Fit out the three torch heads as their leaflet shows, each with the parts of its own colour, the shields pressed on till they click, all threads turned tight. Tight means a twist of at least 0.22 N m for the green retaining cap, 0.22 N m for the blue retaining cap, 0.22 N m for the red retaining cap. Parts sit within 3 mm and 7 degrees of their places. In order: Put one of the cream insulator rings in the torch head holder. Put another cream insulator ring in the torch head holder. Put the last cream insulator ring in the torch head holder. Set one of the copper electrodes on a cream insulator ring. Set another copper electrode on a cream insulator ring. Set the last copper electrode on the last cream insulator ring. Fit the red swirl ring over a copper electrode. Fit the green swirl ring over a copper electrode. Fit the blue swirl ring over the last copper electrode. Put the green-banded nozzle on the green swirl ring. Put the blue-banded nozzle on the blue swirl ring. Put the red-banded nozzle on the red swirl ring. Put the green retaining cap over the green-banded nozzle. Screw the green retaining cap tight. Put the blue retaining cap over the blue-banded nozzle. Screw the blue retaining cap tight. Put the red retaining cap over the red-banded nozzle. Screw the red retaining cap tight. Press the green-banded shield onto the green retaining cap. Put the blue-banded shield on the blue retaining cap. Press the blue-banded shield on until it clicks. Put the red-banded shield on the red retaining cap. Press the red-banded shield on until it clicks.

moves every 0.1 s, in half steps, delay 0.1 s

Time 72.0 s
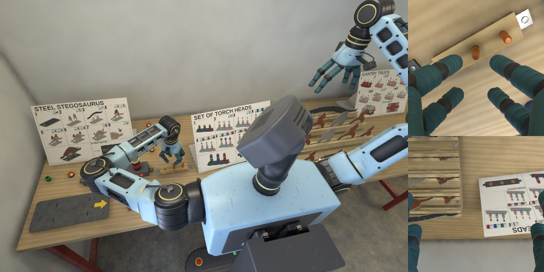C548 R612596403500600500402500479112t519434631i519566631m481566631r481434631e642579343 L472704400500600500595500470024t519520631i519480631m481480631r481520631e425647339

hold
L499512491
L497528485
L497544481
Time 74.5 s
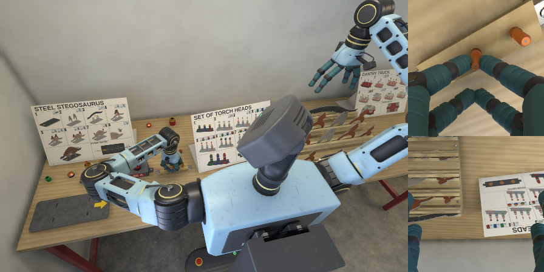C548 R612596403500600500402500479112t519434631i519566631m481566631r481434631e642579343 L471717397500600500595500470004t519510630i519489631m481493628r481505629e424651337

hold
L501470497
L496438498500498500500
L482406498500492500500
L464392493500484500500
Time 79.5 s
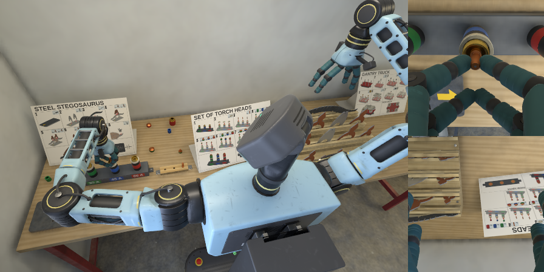C548 R612596403500600500402500479112t519434631i519566631m481566631r481434631e642579343 L405693387500600500598500521006t519510631i519488631m481493629r481505629e416637311

Lt500506500i500494500m500494501r500508501
Lt500505500i500496500m500494501r500509501
Lm500494502r500508502
Lr500505501
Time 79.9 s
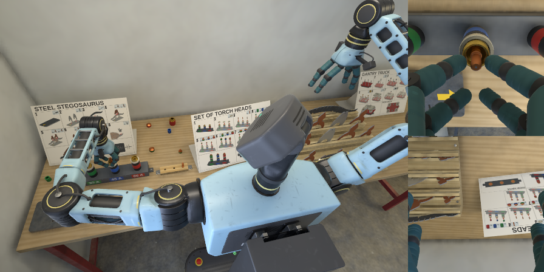C548 R612596403500600500402500479112t519434631i519566631m481566631r481434631e642579343 L405693387500600500598500521016t519516631i519484631m481488629r481511630e416637311

Lm500497501
hold
hold
L502472499t500503500i500497500m500497500r500503500
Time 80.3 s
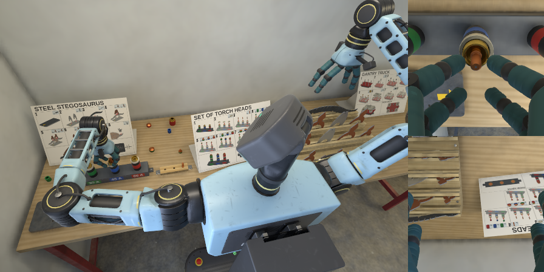C548 R612596403500600500402500479112t519434631i519566631m481566631r481434631e642579343 L405693387500600500598500521019t519518631i519482631m481483631r481517631e416637311

L509448499
L542444505500502500500i500498500
L583458512500506500500
L612476519500508500500e500498524
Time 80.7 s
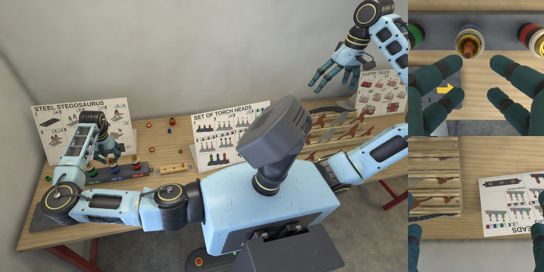C548 R612596403500600500402500479112t519434631i519566631m481566631r481434631e642579343 L407687387500600500598500521024t519520631i519480631m481480631r481520631e416636311

L625490522500510500500e502500532
L631500523499512498500
L631504523499512498500
L630510521499512498500
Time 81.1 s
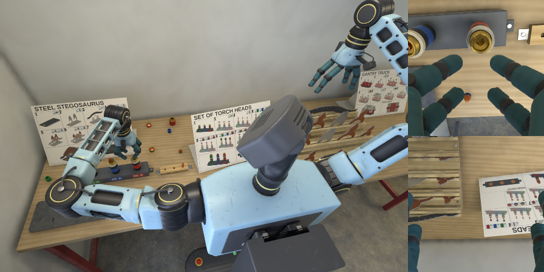C548 R612596403500600500402500479112t519434631i519566631m481566631r481434631e642579343 L431684392499600500599501514024t519520631i519480631m481480631r481520631e416636316

L630512521501512497500
L629516519501514497500
L627520521502514499500
L624528520502514499500e530520576
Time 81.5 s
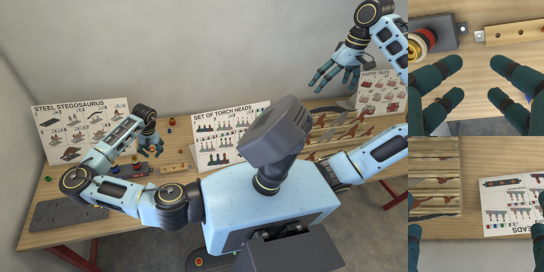C548 R612596403500600500402500479112t519434631i519566631m481566631r481434631e642579343 L453687396500600500600500506024t519520631i519480631m481480631r481520631e419639327

L623534521502512499500e536520579
L616546518501510497500
L605558516501510497500
L577566511502508499500
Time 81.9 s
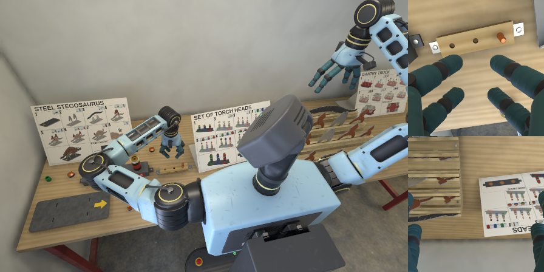C548 R612596403500600500402500479112t519434631i519566631m481566631r481434631e642579343 L475694401500600500600500499024t519520631i519480631m481480631r481520631e425643341

L548562506502506499500
L520542501
L506520498
hold
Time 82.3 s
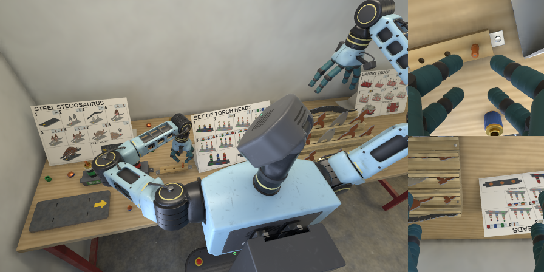C548 R612596403500600500402500479112t519434631i519566631m481566631r481434631e642579343 L483703402500600500600500496024t519520631i519480631m481480631r481520631e430648347

hold
hold
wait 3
L498500497
hold
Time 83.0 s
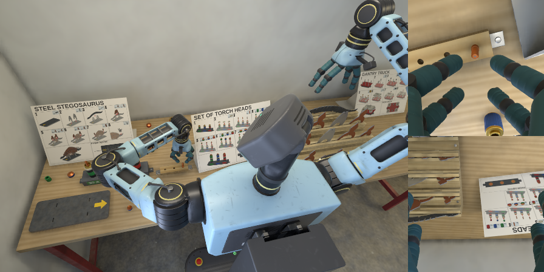C548 R612596403500600500402500479112t519434631i519566631m481566631r481434631e642579343 L483704402500600500600500496024t519520631i519480631m481480631r481520631e430649347

hold
L499498498
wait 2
L499514491
L500530486
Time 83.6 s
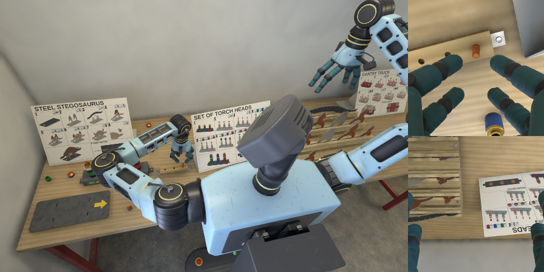C548 R612596403500600500402500479112t519434631i519566631m481566631r481434631e642579343 L483704402500600500600500496024t519520631i519480631m481480631r481520631e429649347

L499546481
L498552482
L498552487
L500544493
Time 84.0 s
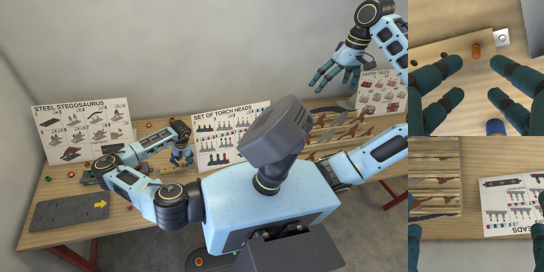C548 R612596403500600500402500479112t519434631i519566631m481566631r481434631e642579343 L483710400500600500600500496024t519520631i519480631m481480631r481520631e429651345

L499528496
hold
hold
hold
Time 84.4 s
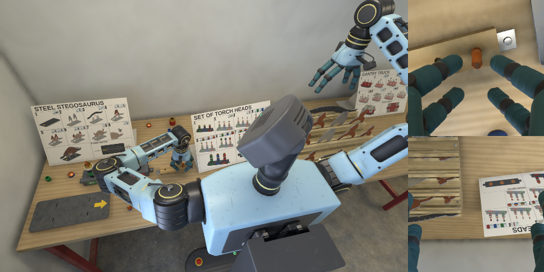C548 R612596403500600500402500479112t519434631i519566631m481566631r481434631e642579343 L483717399500600500600500496024t519520631i519480631m481480631r481520631e429653344

Lt500496500i500505500m500504500r500496500
hold
Lt500496500i500505500m500504500r500496500
Lt500496500i500505500m500504500r500496500
Lt500496500i500505500m500504500r500496500
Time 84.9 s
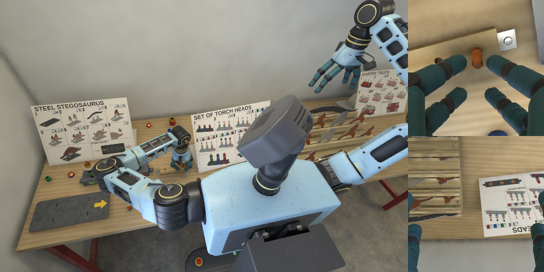C548 R612596403500600500402500479112t519434631i519566631m481566631r481434631e642579343 L483717399500600500600500496016t519517631i519484631m481484631r481517631e429653344

Lt500496500i500505500m500504500r500496500
Lt500496500m500504500r500496500
Lt500499500i500501500m500501500r500499500
Lt500496498i500508496m500507497r500493497
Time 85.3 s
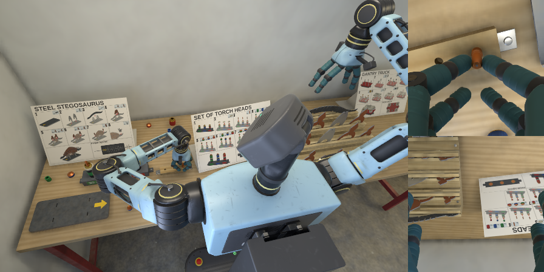C548 R612596403500600500402500479112t519434631i519566631m481566631r481434631e642579343 L483717399500600500600500496008t519512631i519489631m481488631r481512631e429653344

Lt500491496i500516493m500513494r500487494
Lt500489495i500519491m500516492r500484492
hold
Lt500488495i500518491m500512494r500488494
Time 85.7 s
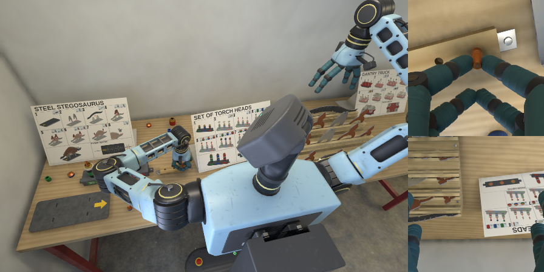C548 R612596403500600500402500479112t519434631i519566631m481566631r481434631e642579343 L483717399500600500600500496005t519511630i519491630m481494628r481506628e429653344

hold
hold
L501474497
L499448498
L489418498500496500500
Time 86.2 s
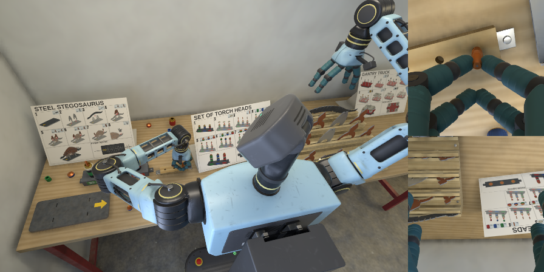C548 R612596403500600500402500479112t519434631i519566631m481566631r481434631e642579343 L483714399500600500600500496004t519511630i519491630m481494628r481506628e429653344

L478402496498492501500
L457400493498490501500
L436406490498488501500
L415422488500486500500
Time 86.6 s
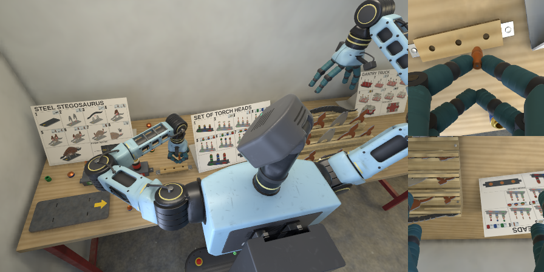C548 R612596403500600500402500479112t519434631i519566631m481566631r481434631e642579343 L478698398500600500600500500004t519511630i519491630m481494628r481506628e426647343

L401436485500484500500
L391450484498484501500
L388460484498484501500
L385472483498486501500
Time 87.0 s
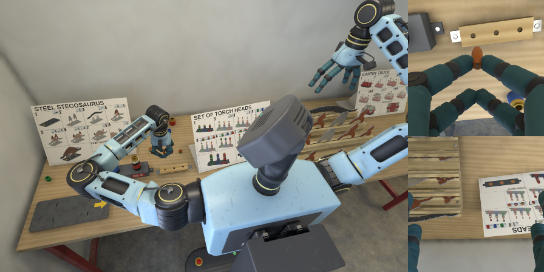C548 R612596403500600500402500479112t519434631i519566631m481566631r481434631e642579343 L460687396500600500600500509004t519511630i519491630m481494628r481506628e421641332

L382482483498486501500
L384490482498486501500
L390498483499488503500
L413512486501492502500
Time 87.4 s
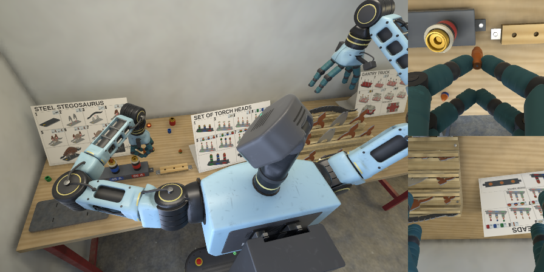C548 R612596403500600500402500479112t519434631i519566631m481566631r481434631e642579343 L439684393501600500598499518004t519511630i519491630m481494628r481506628e417638321

L441522491501494502500
L471518496
hold
L499500498
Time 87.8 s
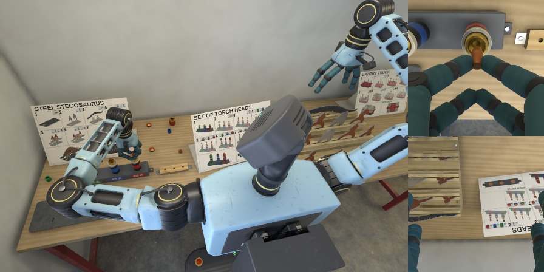C548 R612596403500600500402500479112t519434631i519566631m481566631r481434631e642579343 L429687392500600500598500522004t519511630i519491630m481494628r481506628e417637316

hold
hold
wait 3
L503500498
hold
